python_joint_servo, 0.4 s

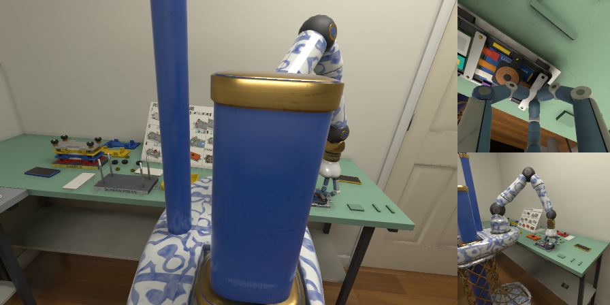R joints 33 41 -15 118 24 24 20, 333 -289 29, -1 0 -100, 5 -100 0, 12, tips 0 -16 133, 11 8 132, -11 7 131. Torso joints 590. Base. Camera -432 29 504, 92 6 -40, 9 -100 5
arm.servo_j([0.583, 0.710, -0.267, 2.065, 0.413, 0.419, 0.354])
arm.gripper.move(0.012)
arm.move_thumb(0.000, -0.016, 0.133)
arm.move_index(0.011, 0.008, 0.132)
arm.move_middle(-0.011, 0.007, 0.131)
torso.move(0.590)
base.move(0.000, 0.000, 0.000)

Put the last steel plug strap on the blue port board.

arm.servo_j([0.581, 0.717, -0.272, 2.060, 0.426, 0.420, 0.376])
arm.gripper.move(0.009)
arm.move_thumb(0.000, -0.014, 0.131)
arm.move_index(0.010, 0.006, 0.130)
arm.move_middle(-0.010, 0.006, 0.131)
